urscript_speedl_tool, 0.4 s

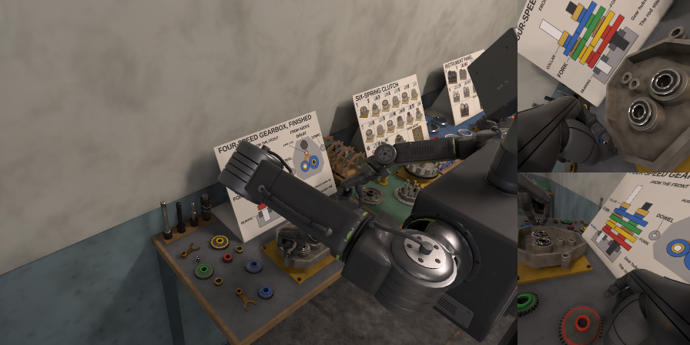R 310 774 936, -8 90 -42, -98 0 19, 47, tips 13 -2 104, 12 80 105, 6 37 63, -8 34 55, -18 33 50. L 104 762 713, -20 97 -14, 63 2 -78, 0, tips 13 -31 105, 13 -49 106, 6 -37 57, -8 -35 51, -18 -34 46. Base. Camera 825, 2 57 82, 100 -3 0

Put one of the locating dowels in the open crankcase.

speedl(in_tool([0.000, 0.000, 0.000, 0.00, 0.00, 0.00]), a=5) # right
rq_move(105) # right
set_thumb([0.000, 0.000, 0.000]) # right
set_index([0.000, 0.000, 0.000]) # right
set_middle([0.000, 0.000, 0.000]) # right
set_ring([0.000, 0.000, 0.000]) # right
set_little([0.000, 0.000, 0.000]) # right
speedl(in_tool([-0.023, -0.009, -0.009, -0.02, 0.00, -0.06]), a=5) # left
rq_move(246) # left
set_thumb([-0.001, 0.014, 0.003]) # left
set_index([0.000, -0.013, 0.003]) # left
set_middle([0.000, 0.000, 0.000]) # left
set_ring([0.000, 0.000, 0.000]) # left
set_little([0.000, 0.000, 0.000]) # left
set_base([0.000, 0.000, 0.000])
